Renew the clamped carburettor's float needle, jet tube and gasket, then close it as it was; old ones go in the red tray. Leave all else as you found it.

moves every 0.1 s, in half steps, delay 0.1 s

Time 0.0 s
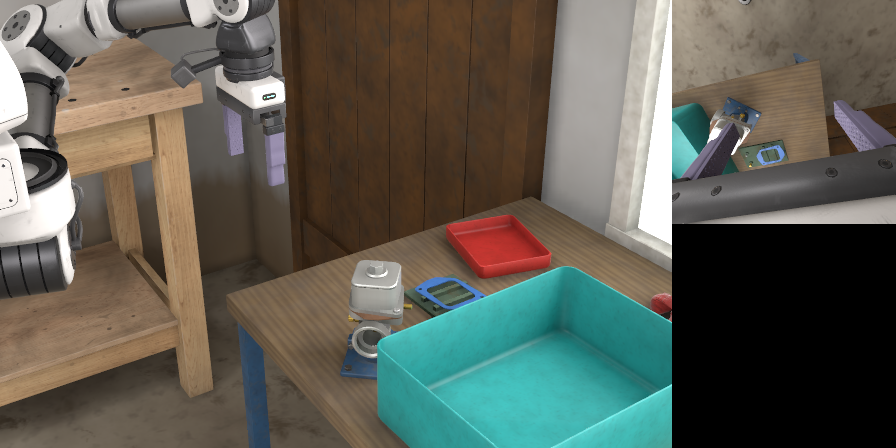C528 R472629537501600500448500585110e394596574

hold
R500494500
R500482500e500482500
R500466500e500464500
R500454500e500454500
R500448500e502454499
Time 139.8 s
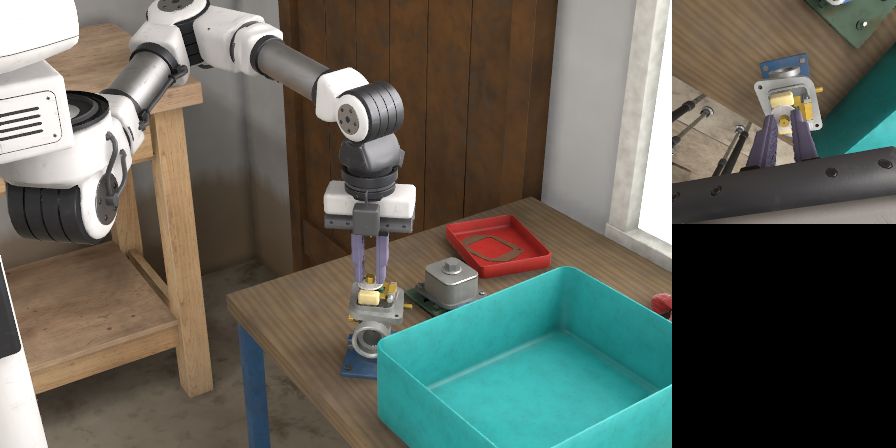C528 R510660514500600499596500473017e445593576

R500500500499616498500
R499500498498616501500
R500500500498616501500
R502500499498616499500
R500500500499616498500e507534502
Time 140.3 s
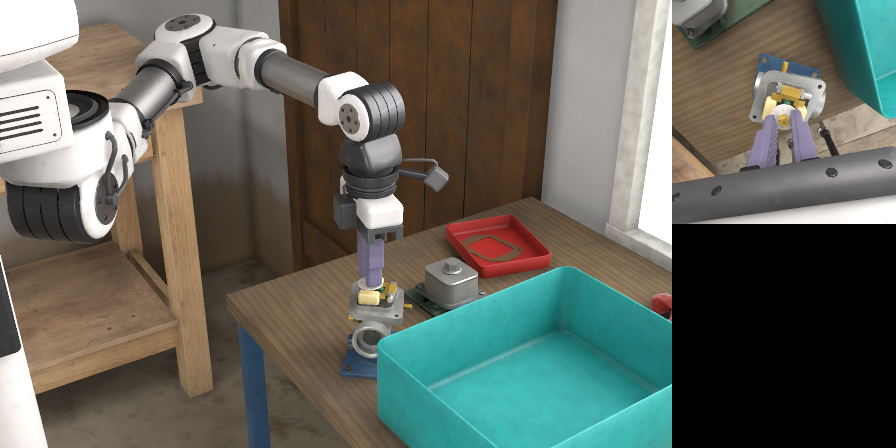C528 R510660514500600499520499402017e447601578

R500500500500616500500
R500500500500616500500
R500500500500616500500
R500500500498616501500
R500500500498616501500
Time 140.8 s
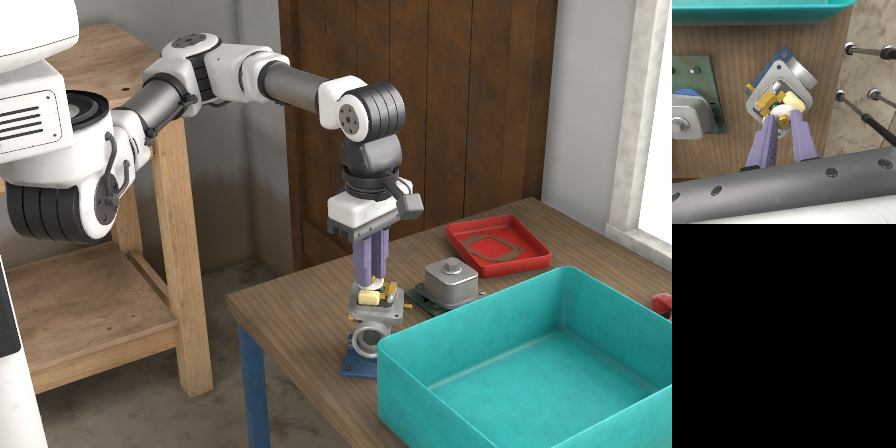C528 R510660514499600500423500437017e448609579

R500500500500616500500
R500500500500616500500
R500500500498616501500
R500500500498616501500
R500500500500616500500e498488501
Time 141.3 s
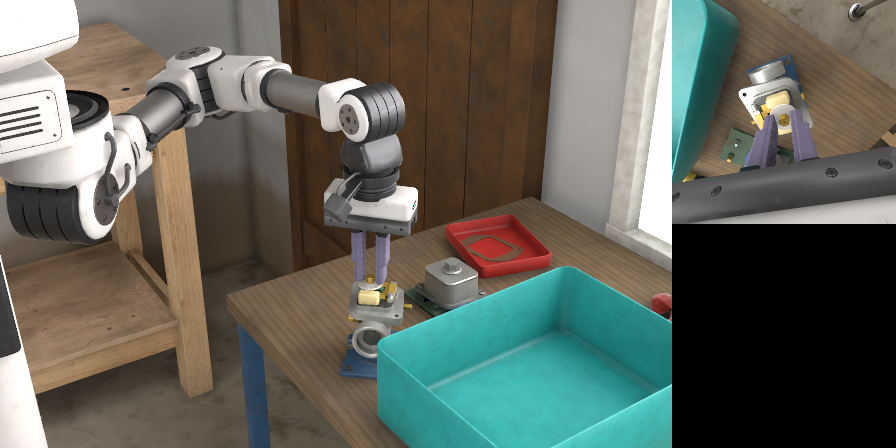C528 R510660514500600500408499539017e449613579

R500500500500616500500
R500500500498616501500
R502500499498616501500
R500500500500602500500
R499500498500558500500
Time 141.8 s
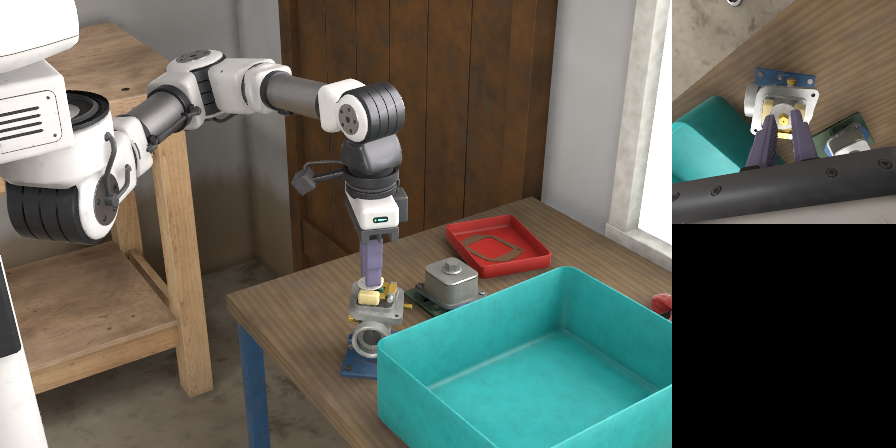C528 R510660514500600500491500600017e449615579

R500500500500518500500
hold
hold
R500500500500500500491
hold
hold
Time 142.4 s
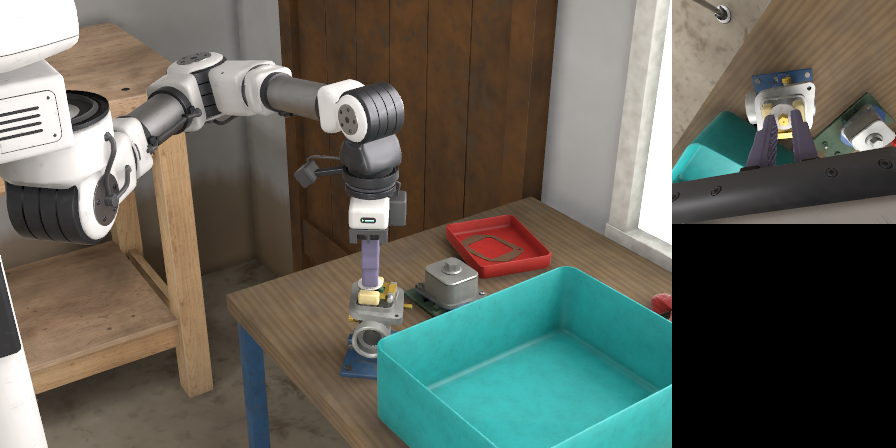C528 R510660514500600501508499600017e450616579

hold
hold
hold
R500500500500486500500
R500500500500442500500
R500500500502402499500
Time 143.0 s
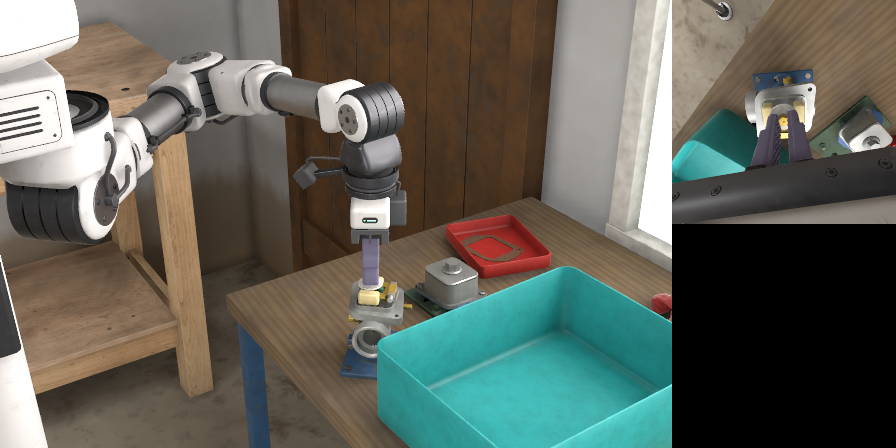C528 R510660514500600501498499600010e450615579

R500500500502386499500
R500500500500384500500
R500500500500384500500
R500500500502384499500
R500500500502384499500
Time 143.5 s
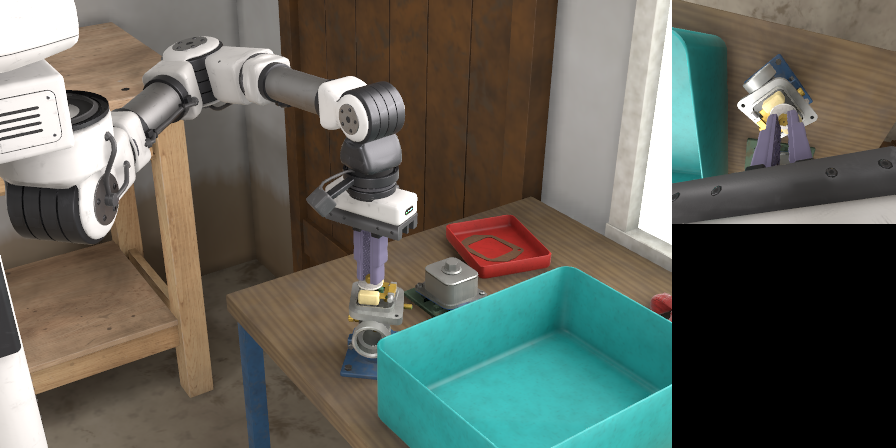C528 R510660514500600501412499547010e449610579

R500500500500384500500
R500500500500384500500e496484499
R500500500500384500500
R500500500502384499500
R500500500502384499500
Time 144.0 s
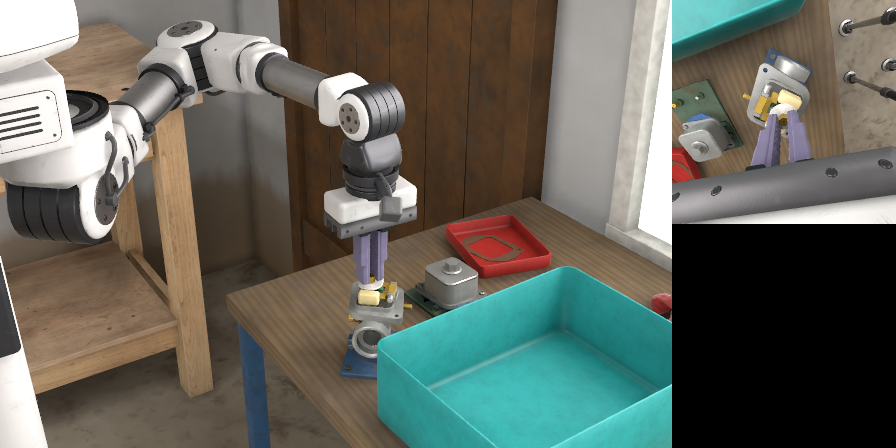C528 R510660514499600500417499444010e447604578

R500500500500384500500
R500500500500384500500
R500500500502384501500
R500500500502384501500e497472495
R501500502502384499500
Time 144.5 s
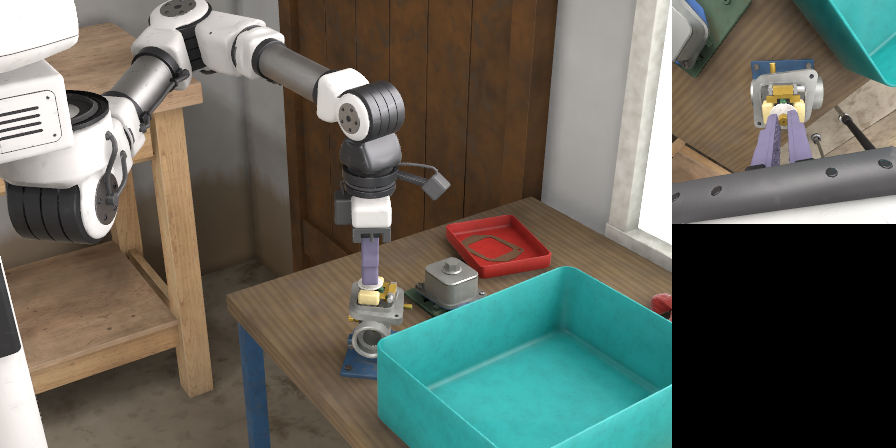C528 R510660514499600499512500401010e446595577

R501500502502384499500
R501500502502384499500e496468491
R501500502502384499500e500500500
R501500502502384499500
R501500502501384502500e498480492
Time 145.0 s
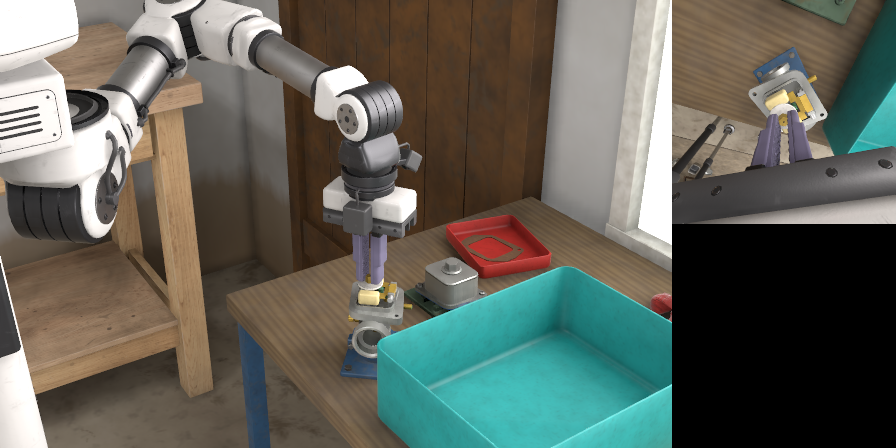C528 R510660513501600499593499464010e445590576

R501500504502384501500e497472490
R501500504502398501500e502500499
R501500502502442499500e502516506
R501500502500480500500
hold
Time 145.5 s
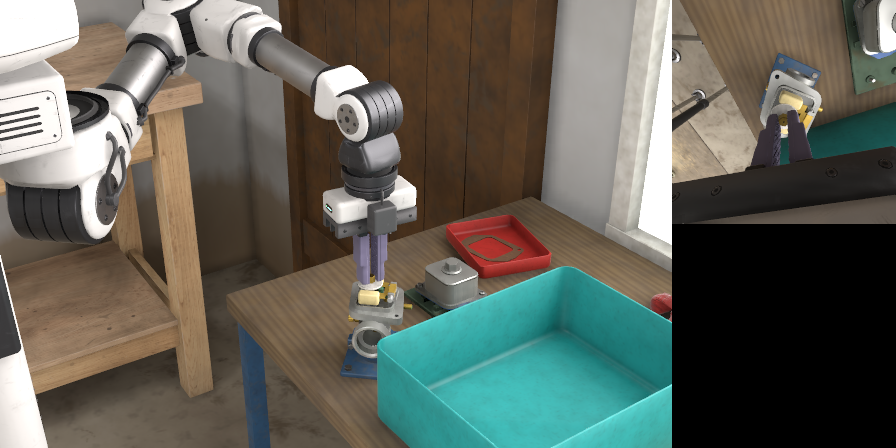C528 R510660513501600500590499543010e445588575

hold
R501500502502502499507
hold
hold
hold
hold
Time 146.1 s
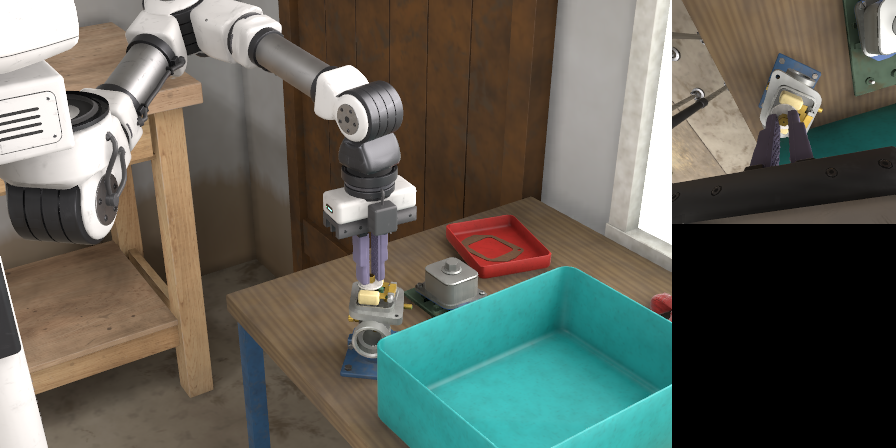C528 R510660514501600500590499543017e445588575

hold
R500500500500516500500
R500500500500558500500
R500500500498598501500
R500500500498614501500
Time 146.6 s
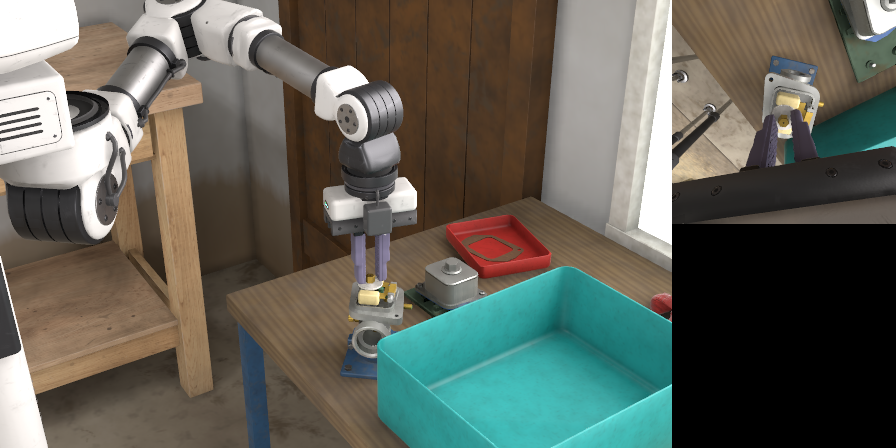C528 R510660514501600500599499515017e445590576

R500502500500616500500
R499502498500616500500
R499500498498616501500e504538509
R500500500498616501500
R500500500498616499500
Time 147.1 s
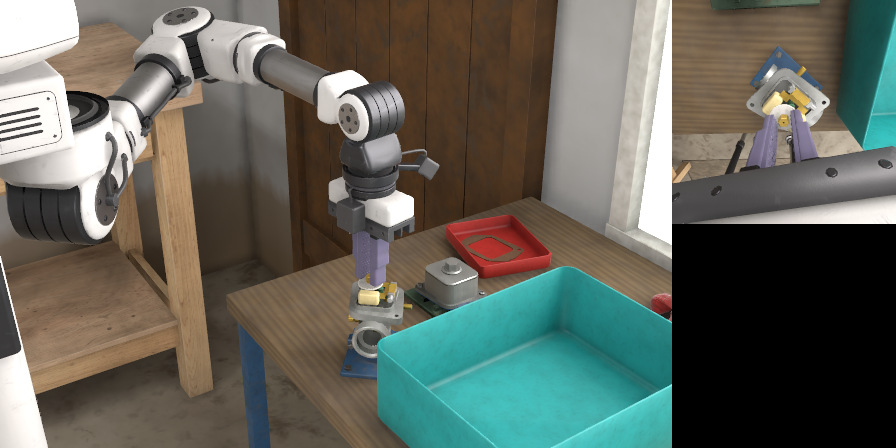C528 R510660514500600499559500420017e446599578

R500500500499616498500
R500500500500616500500
R500500500500616500500
R500500500498616501500
R498500501498616501500
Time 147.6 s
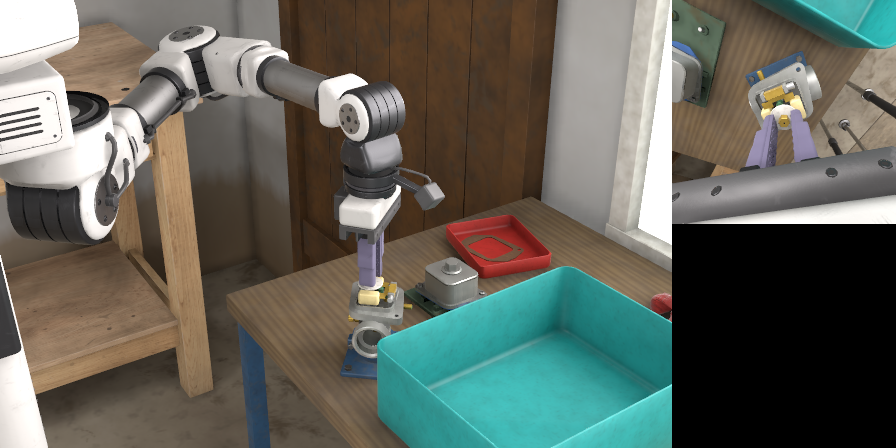C528 R510660514500600500456500410017e448606579

R500500500500616500500
R500500500500616500500e508528500
R500500500498616501500
R500500500498616501500
R502500499500616500500
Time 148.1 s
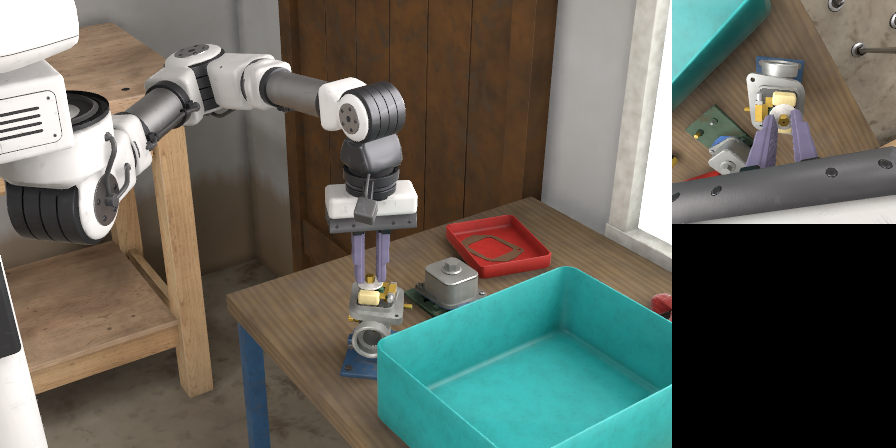C528 R510660514499600500400499498017e449613579

R500500500500616500500e502502499
R500500500498616501500e494480502
R500500500498616501500
R500500500498616501500
R502500499500616500500
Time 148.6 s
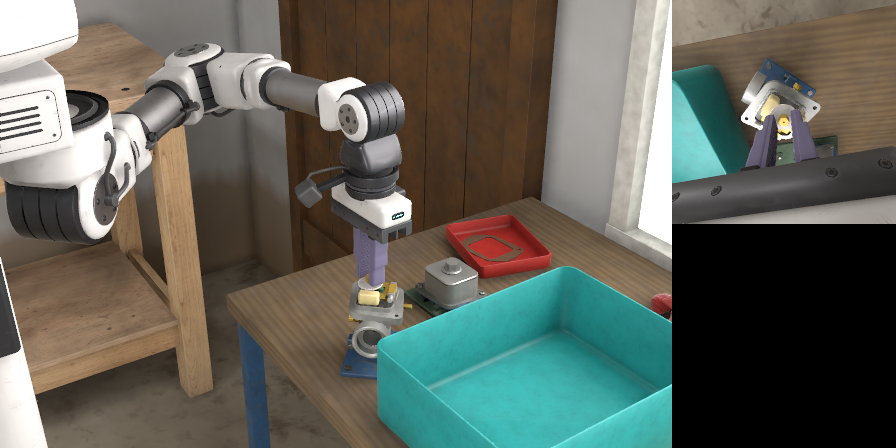C528 R510660514500600501452499588017e449612579

R500500500500602500500
R499500498500558500500
hold
R500500500500502500500
hold
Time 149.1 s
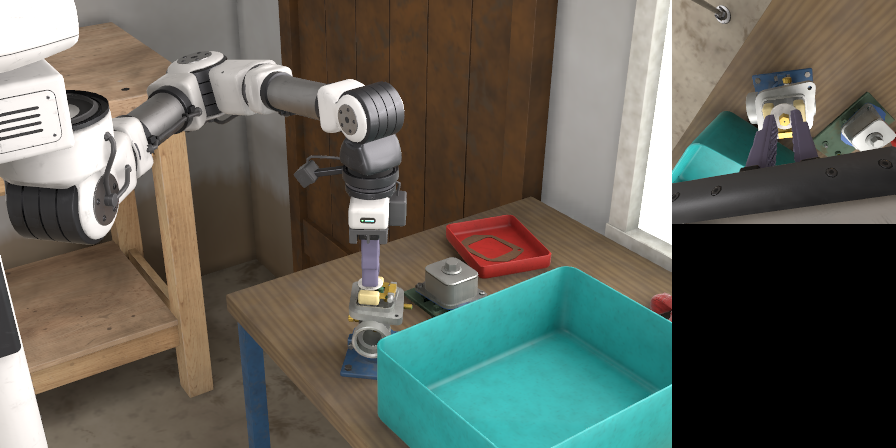C528 R510660514500600501508499600017e450615579

hold
R500500500500500500491
hold
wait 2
R500500500500484500500
R500500500500442500500
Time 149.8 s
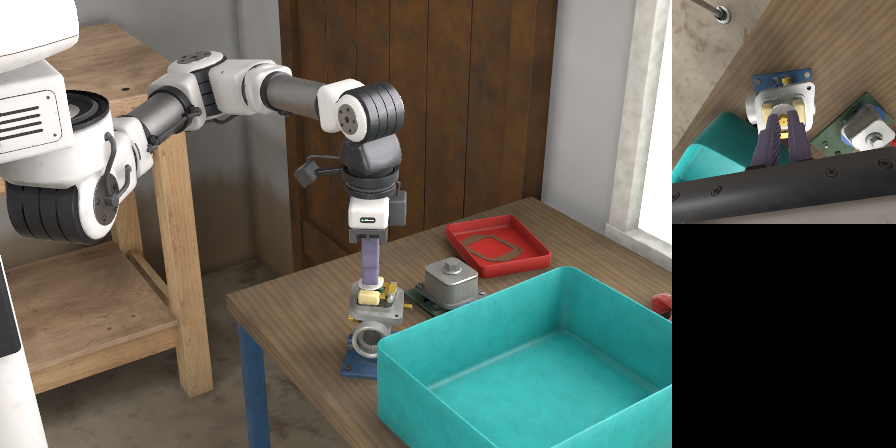C528 R510660514500600501508499600010e450615579

R500500500500402500500
R500500500500386500500
R500500500502384499500
R500500500502384499500
R500500500500384500500e498486499
